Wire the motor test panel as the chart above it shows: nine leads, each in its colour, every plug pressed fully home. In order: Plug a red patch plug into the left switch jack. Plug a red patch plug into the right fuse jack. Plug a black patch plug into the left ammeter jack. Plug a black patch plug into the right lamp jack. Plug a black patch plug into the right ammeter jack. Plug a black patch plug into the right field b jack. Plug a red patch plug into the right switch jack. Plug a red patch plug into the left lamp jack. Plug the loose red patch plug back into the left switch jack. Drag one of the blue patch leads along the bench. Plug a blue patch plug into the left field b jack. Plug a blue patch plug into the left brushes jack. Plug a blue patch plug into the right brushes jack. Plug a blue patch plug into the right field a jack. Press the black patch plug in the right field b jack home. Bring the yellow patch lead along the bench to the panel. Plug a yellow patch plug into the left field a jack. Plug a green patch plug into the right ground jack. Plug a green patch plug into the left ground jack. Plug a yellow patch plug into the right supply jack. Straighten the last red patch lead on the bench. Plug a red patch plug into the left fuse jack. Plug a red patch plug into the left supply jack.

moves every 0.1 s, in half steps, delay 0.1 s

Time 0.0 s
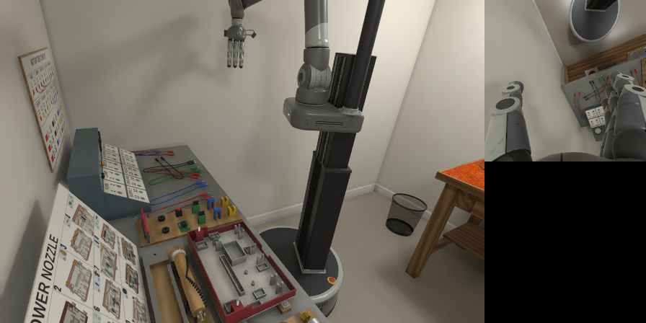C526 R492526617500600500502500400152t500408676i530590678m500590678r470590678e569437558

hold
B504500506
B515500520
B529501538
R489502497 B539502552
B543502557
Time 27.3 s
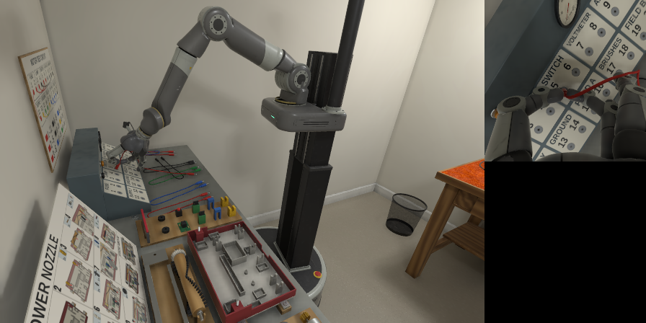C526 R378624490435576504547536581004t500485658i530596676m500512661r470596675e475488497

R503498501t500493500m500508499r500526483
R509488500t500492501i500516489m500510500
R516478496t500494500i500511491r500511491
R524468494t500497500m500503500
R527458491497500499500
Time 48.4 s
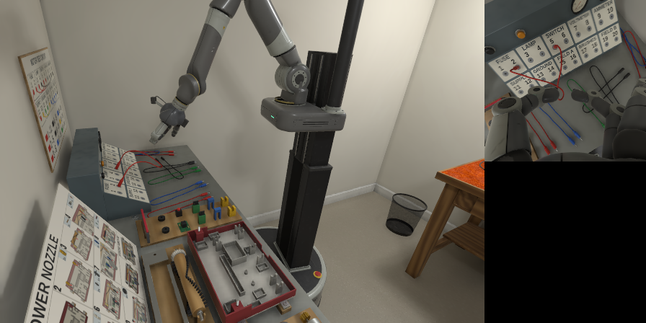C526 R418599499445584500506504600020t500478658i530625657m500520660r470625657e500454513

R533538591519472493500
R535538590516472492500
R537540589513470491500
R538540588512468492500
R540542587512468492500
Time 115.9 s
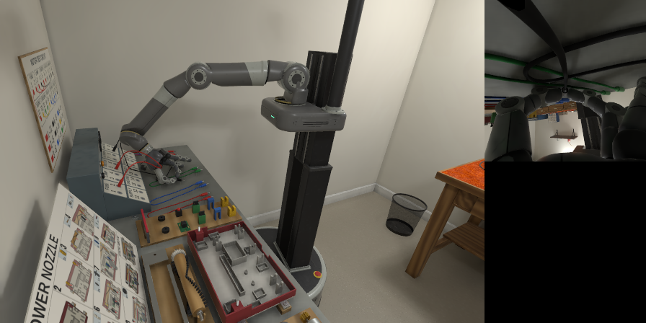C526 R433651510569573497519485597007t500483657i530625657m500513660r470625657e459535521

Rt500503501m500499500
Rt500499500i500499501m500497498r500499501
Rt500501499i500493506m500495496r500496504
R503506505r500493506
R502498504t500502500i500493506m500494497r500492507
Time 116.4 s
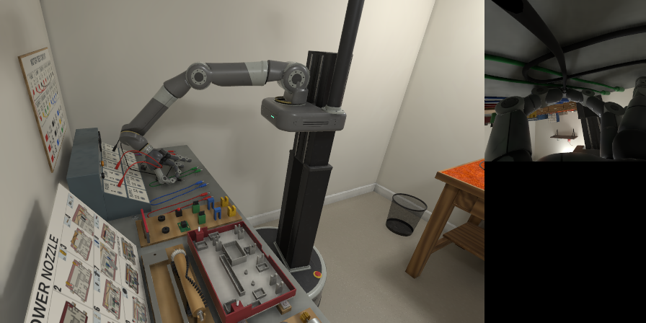C526 R433651510569573498519485597005t500483657i530622660m500511660r470623659e459535521

R502490504i500492506r500492506
R501482502i500492506m500496498r500492506
R500476500t500502499i500493505m500497499r500496503
R500474500r500497502
R500474500i500498501r500499500
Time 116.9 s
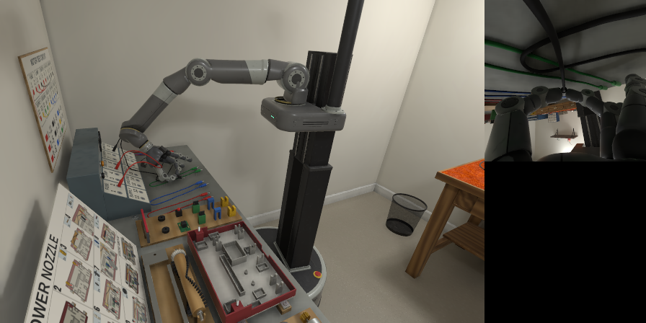C526 R433646511569573498519484597005t500483658i530611668m500511660r470613667e459531521

R500484500r500500499
R500494500r500499500
hold
R500500500
hold
Rt500503498m500495498
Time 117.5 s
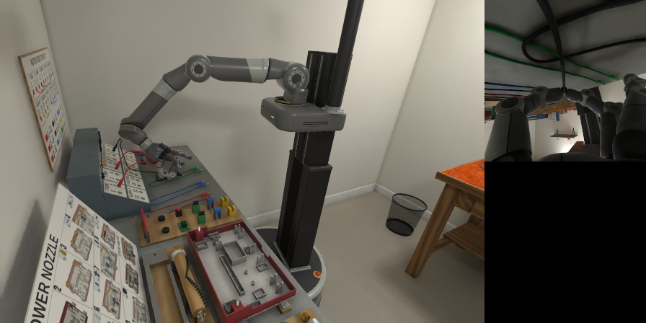C526 R433644511569572498519484597005t500483658i530610668m500511660r470611667e459527520

R500498500t500506497i500497502m500492496r500496503
R500494500i500493504m500490495r500493504
R500490500t500507496i500492505r500492505
R500486500i500492504m500489494r500492505
R500478500t500508496i500493503r500492504
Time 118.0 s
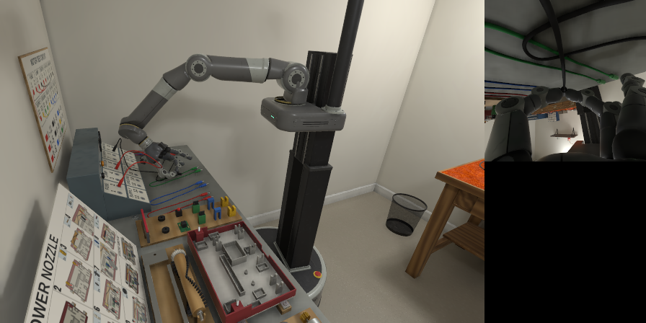C526 R433642511569572498519484597004t500483658i530604672m500510661r470605671e459526520

R499464498498502505500t500507497i500495503r500493503e502454508
R497450495497504517500i500495502e509412513
R495440489498506526500t500508496m500487493r500497501e522382511
R494440488499508532500t500509495m500485491e531378511
R493446486498508535500t500511494m500483489e539382511
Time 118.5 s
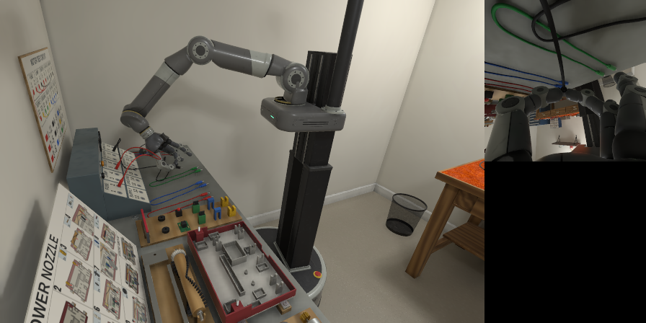C526 R433632509560580495524488596004t500483658i530595676m500511661r470596675e461508522

R491450487496508536500t500512493m500480488e545392509
R491452487496510536500t500514492m500478486
R490456485496510536500t500515491m500476484
R490458485496508536500m500478485r500499501
R490460485496508536500t500513493i500499501m500481488
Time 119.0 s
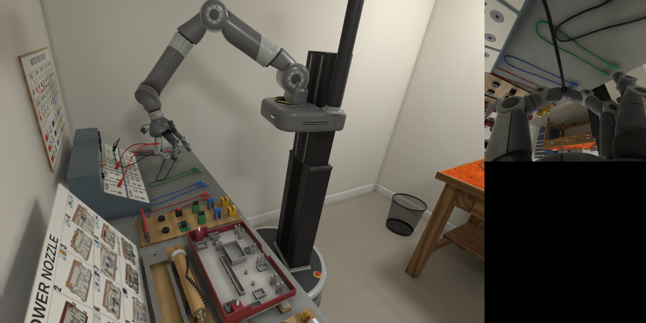C526 R429619505529595488534502594004t500483659i530595676m500510661r470595676e474479525

R490462485498510535500t500511494m500483490r500498501
R490462485499510537500t500510494m500485491
R487464484499508537500i500499501
R487464484498510535500t500510494i500499500
R486466482498510535500t500509495m500487492r500501500
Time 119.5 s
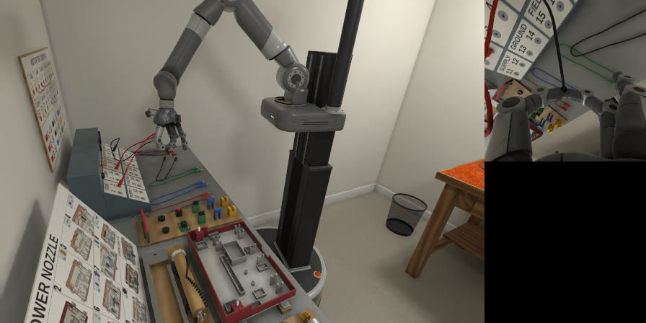C526 R426608501494599485538517591004t500483659i530594677m500510661r470593677e488461525

R486468480499510537500t500510494i500501499m500485491
R486470480499512537500i500501500
R483472480500512536500i500501500
R479476477502512535500r500499500
R478478475502512535500
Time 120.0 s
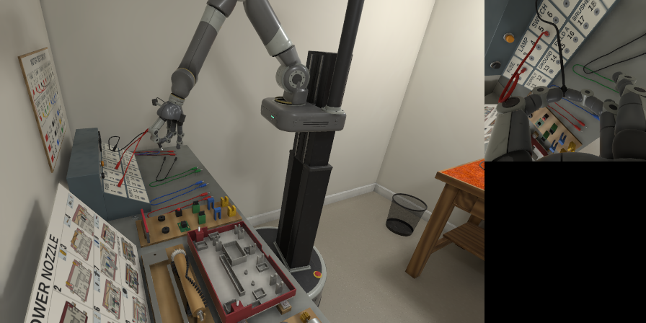C526 R421599495460590486539531586004t500483659i530594677m500510661r470594677e499453521

R476482474505514536500t500511493m500483489r500500499
R473488473505516536500t500513492m500480487
R470496473508516534500t500514492m500478486
R468504473510516533500t500515490m500477484r500501500
R468512472513516534500t500516490m500476483e492554396
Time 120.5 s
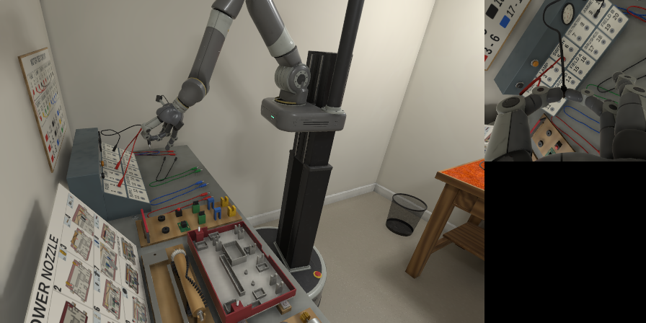C526 R413594489432573496539541582004t500484659i530594677m500510661r470593676e501455504

R465522471516518532500e489570387
R464534469520518530500
R464546473524516528500
R464556473526516525500
R462562474528514524500
